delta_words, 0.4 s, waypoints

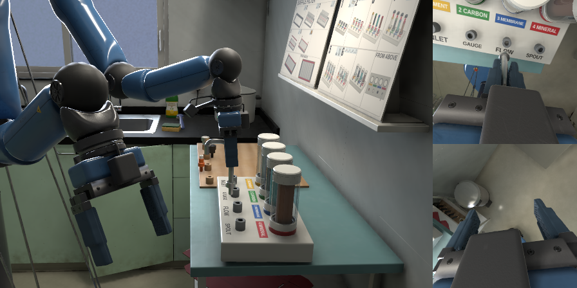R -107 284 481, 36 88 -30, -64 0 -77, 94. L 43 302 883, 10 100 0, 3 0 -100, 16. Base. Camera 486, 1 28 96, 100 -2 0

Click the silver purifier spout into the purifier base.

R left 1 down 1 L right 17 down 1 near 80 cw 1 close 7 B499500500
